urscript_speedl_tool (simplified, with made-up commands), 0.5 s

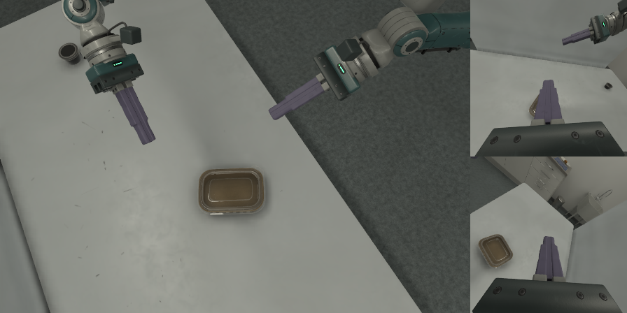R -204 606 292, 37 53 -76, -60 -49 -63, 0. L 25 609 332, -83 46 -32, -47 -27 84, 0. Camera 1032, -7 92 38, 100 8 0

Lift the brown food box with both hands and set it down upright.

right: speedl(in_tool([-0.024, -0.017, 0.019, 0.00, 0.00, 0.00]), a=5)
right: rq_move(255)
left: speedl(in_tool([-0.029, -0.009, 0.017, 0.00, 0.00, 0.00]), a=5)
left: rq_move(255)
